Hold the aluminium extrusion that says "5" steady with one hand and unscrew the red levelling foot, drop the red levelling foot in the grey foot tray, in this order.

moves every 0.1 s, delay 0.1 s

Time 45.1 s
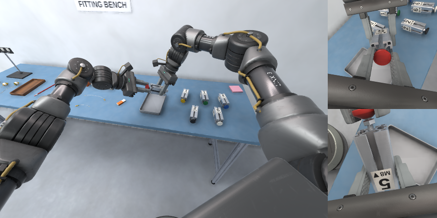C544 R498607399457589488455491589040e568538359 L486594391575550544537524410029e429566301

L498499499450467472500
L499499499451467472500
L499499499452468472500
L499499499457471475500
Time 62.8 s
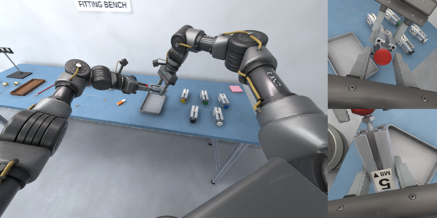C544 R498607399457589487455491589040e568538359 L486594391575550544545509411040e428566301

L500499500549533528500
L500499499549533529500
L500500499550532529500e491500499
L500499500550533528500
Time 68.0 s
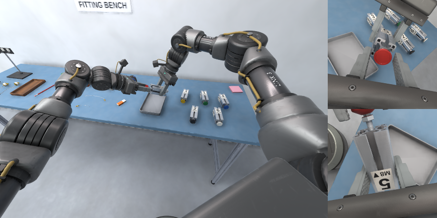C544 R498607399457589487455491589040e568539359 L485595391575550543545509411040e428566301

L500499499550533528500
L500500499550533528500
L500500499550533528500
L500499500550533528500
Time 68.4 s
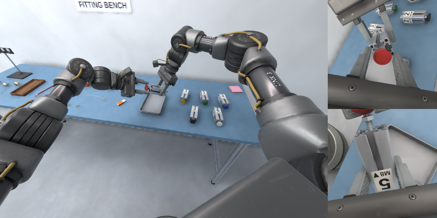C544 R498607399457589487454491589040e569539359 L486595391575550543490573432040e425565300

L500500500550532528500e490498498
L500499500550532529500
L499500500549532528500
L500499500549533528500
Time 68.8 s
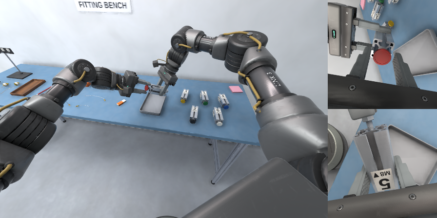C544 R498607399457589487454491589040e569539359 L486595391575550544443582504040e421563300

L500500499549533528500
L500499499549532528500
L500499499550533528500
L499499500549533528500
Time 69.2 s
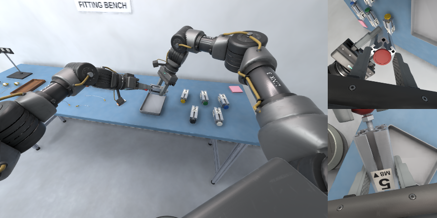C544 R498607399457589487454491589040e568539359 L486595391575550544438529573040e417558299

L500499500549533528500
L500499500549532527500
L500500499544529524500
L499500499533522519483
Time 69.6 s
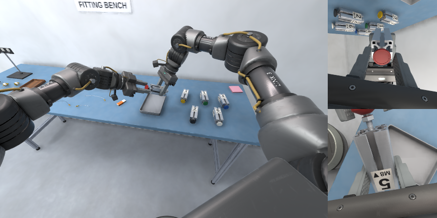C544 R498607399457589487454491589040e568539359 L486595391575550543478457588040e415552298

L499500499508505505500
L500499500484489491500
L500500500464476479500
L500499500455470474500
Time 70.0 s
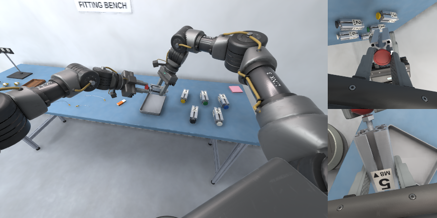C544 R498607399457589487455491589040e568539359 L485595391575550543470467590029e415553298

L500500500450466471500
L500500500450466471493
L500500500451467472504
L500499500451467472500
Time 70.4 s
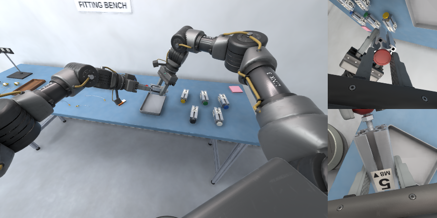C544 R498607399457589487455491589040e569539359 L485595391575550543435543563029e417559299

L500500500451467472500
L500500500451467472500
L500500500451467472500
L500500500450467472500
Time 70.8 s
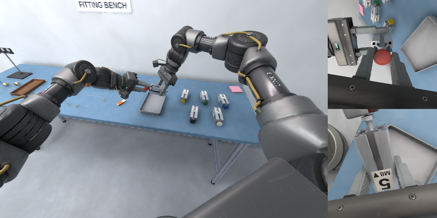C544 R498607399457589487455491589040e569539359 L486594391575550543450586490029e421563299

L499500500450467472500
L499500500450467472500
L499500500451467473500
L499499500450467472500
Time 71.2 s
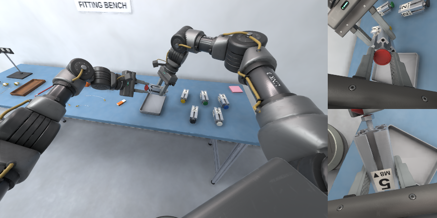C544 R498608399457589487455491589040e568539359 L485594391575550544502565424029e425566300

L499499499450467472500
L499499499451467472500
L499499499450467472500
L499499499450467471500
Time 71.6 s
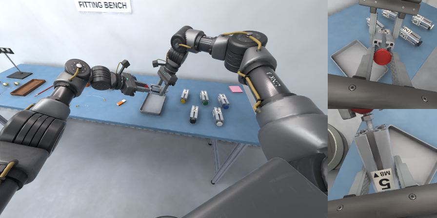C544 R498607399457589487455491589040e568539359 L485594391575550544553494416029e428567301

L499499499451468471500
L499499499452468472500
L498499499456471475500
L499499499464476479500
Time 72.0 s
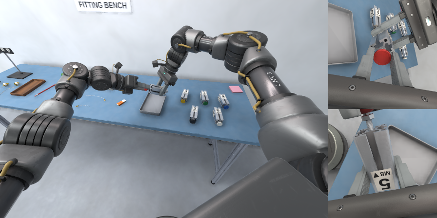C544 R498607399457589487454491588040e568539359 L485594391575550544565431468029e431568301

L499499499479486488500
hold
L499499499499499499500
L499499499
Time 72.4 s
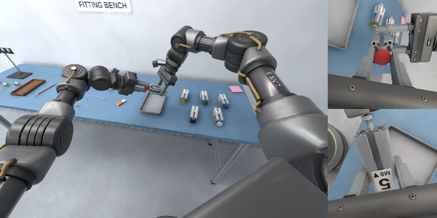C544 R498607399457589487454491588040e568539359 L485594391575550544559420491029e431569301

hold
hold
L499499500513509508511
L500499500527518515500
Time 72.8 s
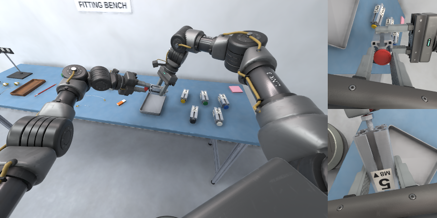C544 R498607399457589487454490588040e568539359 L485594391575550544561422485029e431569301

L500499500539526523500
L500500500546531526500
L501499500549533528500
L501500500550533528500
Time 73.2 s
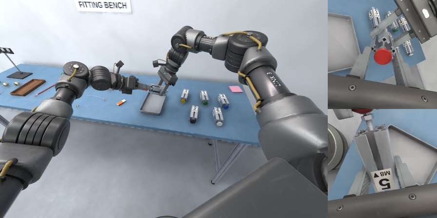C544 R498607399457589487455491589040e569539359 L485594391575550543562470427040e430566301

L501500500550533528500
L500500500550533528500
L500499499550533529500
L499499499550533529500
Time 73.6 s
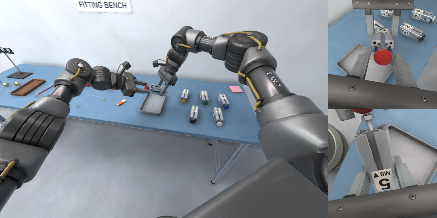C544 R498607399457589487454491589040e569539359 L485595391575550543520545413040e427565301

L499499500550533528500e491498498
L500499500550533528500
L500500500550532528500
L500499500549532528500
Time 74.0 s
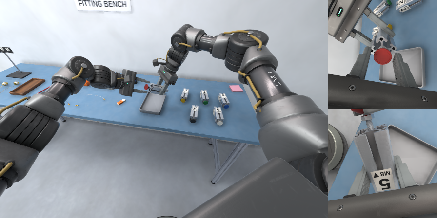C544 R498606399457589487455490589040e568538359 L485593391575550543463586465040e422563300

L499500499549533528500
L500499499550533529500
L500500499550532528500
L500500500549532528500
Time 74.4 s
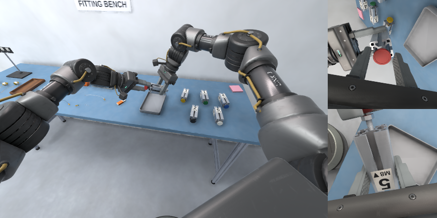C544 R498606399457589487454491589040e568538359 L485593391575550544434561543040e418559299

L500500500549533528500
L500499500549533528500
L500499499550533528500
L500499499548532527500
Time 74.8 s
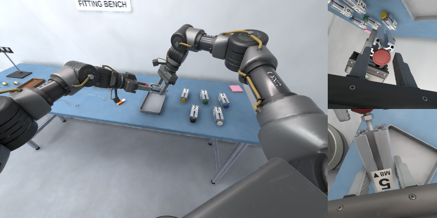C544 R498606399457589487454491589040e568538359 L485593391575550544455490589040e415554298

L499499499543529524500
L500500500533522519483
L500500500509505505500
L501499500483489490500
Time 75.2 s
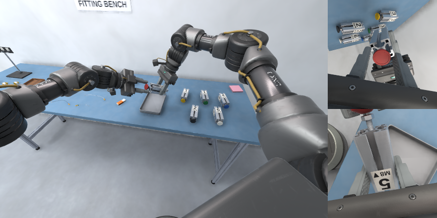C544 R498606399457589487454491589040e568538359 L485593391575550544488446583039e414550298

L499499499464476479500
L500499500455470474500
L500500500451467472500
L500499500451467472493e509517502
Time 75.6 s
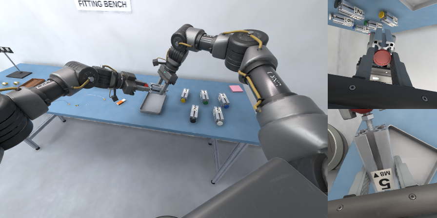C544 R498606399457589487455491589040e569538359 L486593391575550543447506585029e415555298

L500499500451467472504
L500500500451467472500
L499500500451467471500
L499500500451467471500
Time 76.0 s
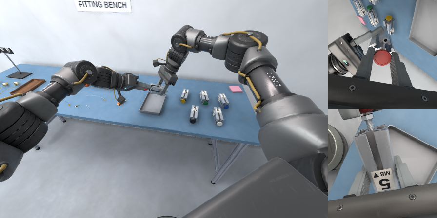C544 R498607399457589487455491589040e568538359 L485594391575550543436571529029e419561299

L499499500451467472500
L499499500451467472500
L499499500450467472500
L499500500451467472500
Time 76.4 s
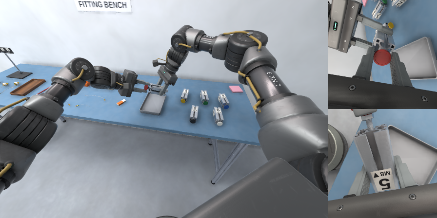C544 R498607399457589487455491589040e568538359 L485594391575550543473583452029e423564300

L499499500450467472500
L499499499450467472500
L498499499450467472500
L499499499451467472500
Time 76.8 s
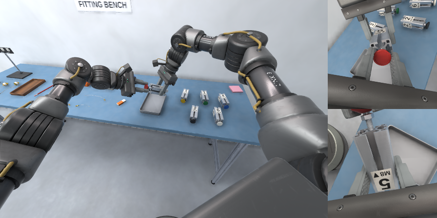C544 R498607399457589487455491589040e568538359 L485594391575550543523542412029e426566301

L498499499450467471500
L498499499451467472500
L498499499451467472500
L498499499452468472500
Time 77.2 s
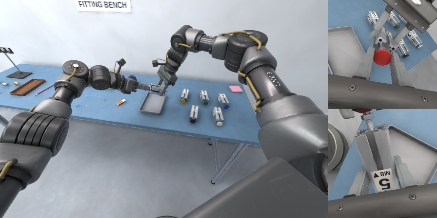C544 R498607399457589487454491588040e568538359 L485594391575550544565458437029e430568301

L498499499457471475500
L499499499464476479500
L499499499479486488500
L499499499491495495500
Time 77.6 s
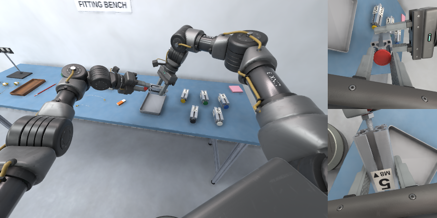C544 R498607399457589487454491588040e568538359 L485594391575550544560421489029e431569301

hold
hold
hold
L499499500513508508511
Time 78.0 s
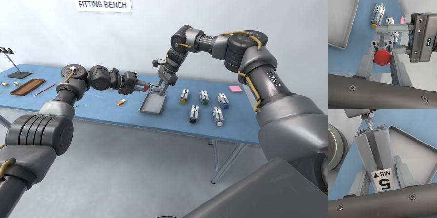C544 R498607399457589487454491588040e568538359 L485594391575550543559420491029e432568301

L499499500527517515500
L500499500540526523500
L500499500546531526500
L500499500550533529500
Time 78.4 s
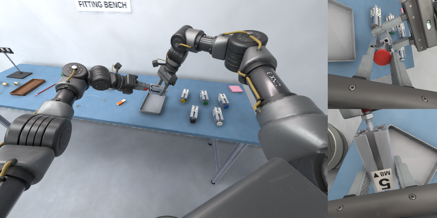C544 R498607399457589487454491589040e569538359 L485594391575550543566452442040e430568301

L500500500551534529500
L500500500551533529500
L500499500550533529500
L501499499550533529500
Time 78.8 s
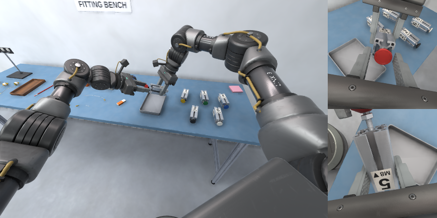C544 R498607399457589487455491589040e569538359 L485594391575550544534528410040e427566301

L500499500549533528500
L500500499549533528500
L500500500550533528500
L499500499550533528500
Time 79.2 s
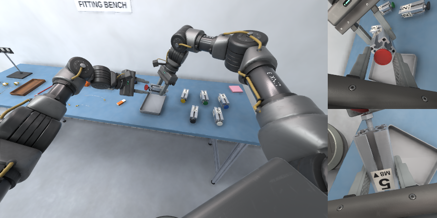C544 R498607399457589487454491589040e568538359 L485594391575550543476582447040e423564300

L499499500549533528500
L499499500549532528500
L501499500549532528500
L500500499550533528500
